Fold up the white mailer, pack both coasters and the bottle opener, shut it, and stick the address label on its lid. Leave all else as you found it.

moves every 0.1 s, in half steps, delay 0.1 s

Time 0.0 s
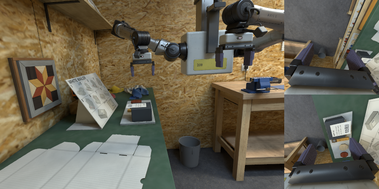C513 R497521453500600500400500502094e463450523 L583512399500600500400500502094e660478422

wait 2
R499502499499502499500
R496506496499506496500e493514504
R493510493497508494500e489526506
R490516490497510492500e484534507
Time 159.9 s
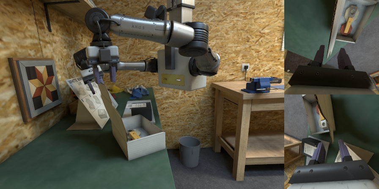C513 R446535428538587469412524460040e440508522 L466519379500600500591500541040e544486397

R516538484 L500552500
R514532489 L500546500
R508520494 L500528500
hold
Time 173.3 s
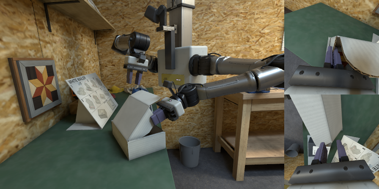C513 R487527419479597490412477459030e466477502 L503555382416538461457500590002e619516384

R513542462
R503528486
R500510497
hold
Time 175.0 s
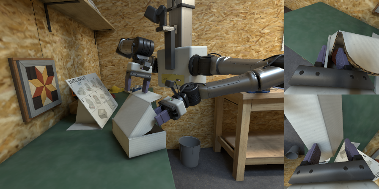C513 R489533411478597490412476459070e474483494 L505555383417539461457499590030e621516385

L561476470500502497500
L542476435499508493500
L518480419496518487500
L484494439494530480500
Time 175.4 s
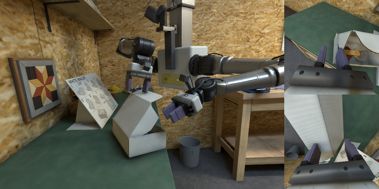C513 R489533411478597490412476459070e474483494 L517550375417542464461502592030e635516391

L459506467493536476500
L446514483493540473500
L446516483492540472500
L446518483490542470500
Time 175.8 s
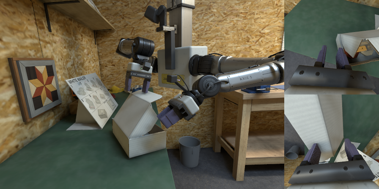C513 R489533411478597490412476459070e474483494 L509551367419556484488511599030e628513387

L443518483490546470500e408472473
L441518483490548467500e400476476
L442516482490548467500e393488480
L439520490490548467500e388492487
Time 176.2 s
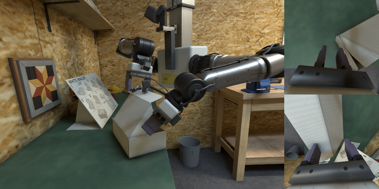C513 R489533411478597490412476459070e474483494 L497555363432573505525517595030e609508382

L432522503490548467500e376494494
L426522520490546467500e367496503
L422526538490546467500e364494514
L418526551490546467500e357494527
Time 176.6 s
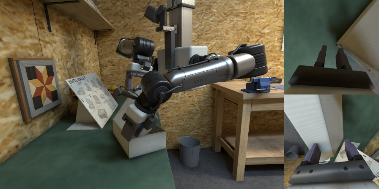C513 R489533411478597490412476459070e474483494 L482560365456587520560512579030e583507380

L417526558490548467500e354500541
L419528561489546469500e357508552
L421530562490544470500e356514568
L439534561493534476500
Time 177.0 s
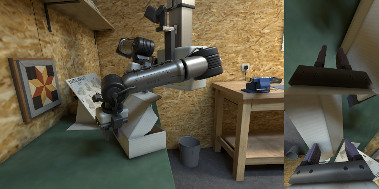C513 R489533411478597490412476459070e474483494 L464565377485596524585500553030e552507388

L470540561494520486500
L497542554497508494500
L510538547499502499500
L508528534
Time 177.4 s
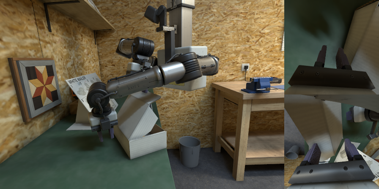C513 R489533411478597490412476459070e474483494 L459574390498598522591493541030e537511396

L503512517
L500502503
hold
hold
hold
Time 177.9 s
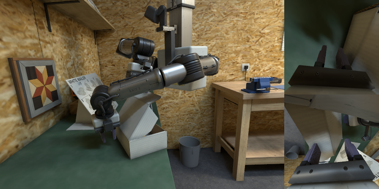C513 R489533411478597490412476459070e474483494 L459576393498598522591493541030e539512395

hold
L500498500
hold
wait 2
R508514506 L503500503
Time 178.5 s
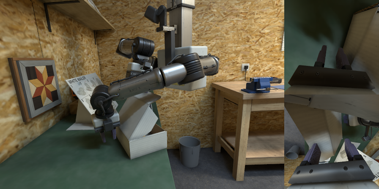C513 R489533411478597490412476459070e474483494 L459576393498598522591493541030e539512395

R517530511500502500500 L507500504
R518542510 L508500506500502500500
R511548506 L508500506
R503550503500500503500 L507500507
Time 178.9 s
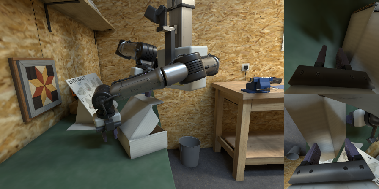C513 R492540413478597490412476459070e473485494 L461576394498598522591493541030e540511395

R494550497499500504500e500516494 L508500506
R480542492499500504500 L508500506
R470536487 L508500506
R472536489
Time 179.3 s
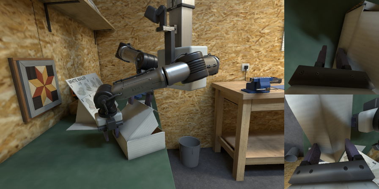C513 R491548413477597490412475459071e472489492 L462576395497598521591493541029e542511393

R484538493
R499544501 L504502504
R508550506500500497500
R511552506503500492500
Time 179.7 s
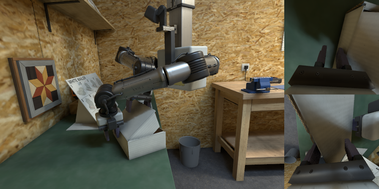C513 R488556411477597490412475459070e471494491 L462575395498598522591493541029e542510393

R508548506506502489500
R507534504506500489500
hold
hold
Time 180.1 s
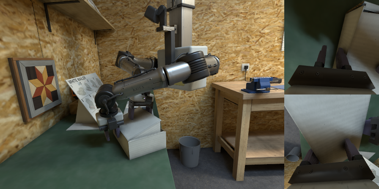C513 R490564412483598492411481459071e471500490 L463576395498598522591493541029e543510393

R497506500 L501502501500502500500
hold
hold
R506508503506500489523e499508499 L496486496e496486507
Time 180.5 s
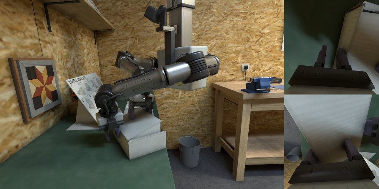C513 R490565412483598492411481459070e470501490 L463576395498598522591493540029e543510393

R514512508510500479500e496520499 L492470489
R516514510511500475500e494526497 L489458486
R514516508511500475500 L490460487
R508518506511500475500 L490462490
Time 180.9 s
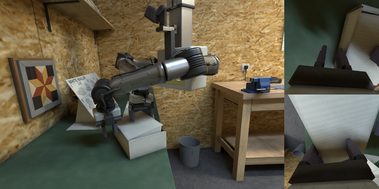C513 R493566413495600498409495458082e470503491 L461569393498598522592493540030e541507394

R500516503510500479500 L490464487
R497510500507500487500 L492476492
hold
R500510503501500496500
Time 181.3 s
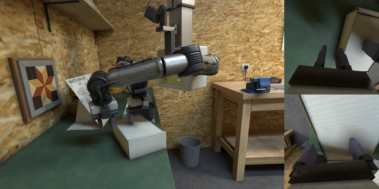C513 R493568414506600503409507458093e469508490 L459563391498598522591493540030e540505395

hold
hold
hold
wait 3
R500482503501500496460 L500502503500500500470
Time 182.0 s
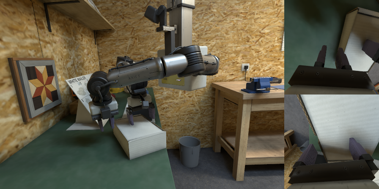C513 R493568414506600503409507458093e469508490 L459563391498598522592493540030e540505395

R497456506501500496460
R480442525503500497460
R465448547e453458541
R458468557e445464552
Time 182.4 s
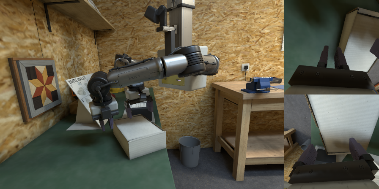C513 R491559417507600504410508458089e467504493 L459563391498598522591493540016e540505395

R462488552500500500460
R479498530500500500460
R494498508500500500463
hold
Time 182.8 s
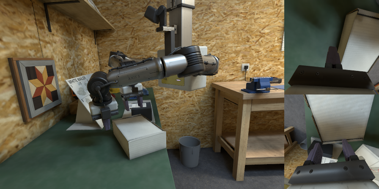C513 R484556426507600503410508458053e457499502 L459563391498598522592493540000e540505395

hold
hold
L500500500
hold
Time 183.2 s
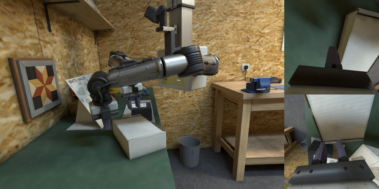C513 R484556426507600504410508458030e457499502 L459563391498598522592493540000e540505395

hold
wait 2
R500496500e500494500 L500494500e499492501
R500484500e500484500 L500484500e499482501
R500472500e500472500 L500470500e500472500
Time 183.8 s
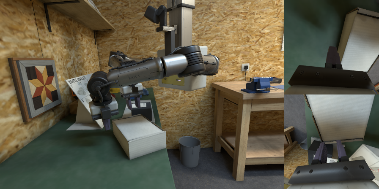C513 R485556426507600504410508458030e457499502 L459563391498598522591493540000e540505395

R500462500e499464501 L500460500e500464500
R500452500e499458501 L500452500e500458500
R500452500e500458500 L500454500e500458500
R497462500e500462500 L500460500e500462500
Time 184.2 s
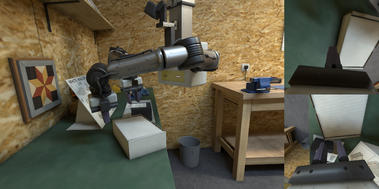C513 R485548426507600504410508458030e457491502 L459555391498598522592493540000e540497395

R499468501e500466500 L500468500e499466499
R500464500e500462500 L500464500e499462501
R500462500e500462500 L500462500e499462501
R500466500e500466500 L500466500e500466500
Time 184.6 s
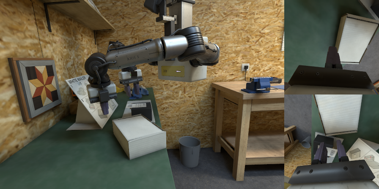C513 R484539426507600504410508458030e457483502 L459547391498598522592493540000e540489395

R500468500e500468500 L500468500e500468500
R500470500e500468500 L500470500e500468500
R500468500e500466500 L500466500e500466500
R500464500e500466500 L500464500e500466500
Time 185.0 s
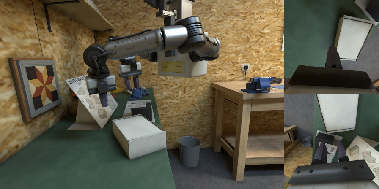C513 R484533426507600504410508458030e457476502 L459540391498598522592493540000e540482395

R500466500e500468500 L500468500e500468500
R500468500e500468500 L500468500e500468500
R500468500e500468500 L500468500e500468500
R500468500e500468500 L500466500e500468500
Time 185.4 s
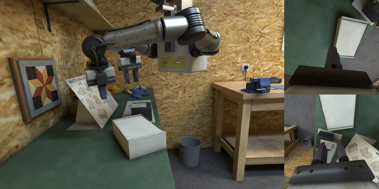C513 R484526426507600504410508458030e457468502 L459533391498598522592493540000e540474395

R500468500e500468500 L500468500e500468500
R500470500e500468500 L500470500e500468500
R500468500e500468500 L500468500e500468500
R500470500e500470500 L500470500e500470500
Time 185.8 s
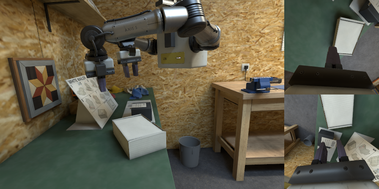C513 R484519426507600504410508458030e457461502 L459526391498598522592493540000e540467395

R500470500e500470500 L500470500e500470500
R500470500e500470500 L500470500e500470500
R500474500e499472499 L500474500e500472500
R500484500e499478499 L500484500e497476500
